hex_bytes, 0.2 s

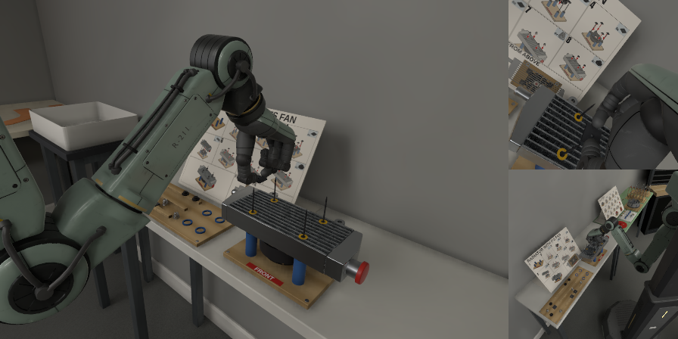R 22 269 576, -1 100 0, 68 1 73, 8, tips 22 36 129, 24 74 131, 8 53 78, -13 50 69. Base. Camera 445, 1 39 92, 100 -4 0

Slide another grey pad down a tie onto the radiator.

81A7BF8308157F87FDFFF800800800800800800800800800800800800800800800
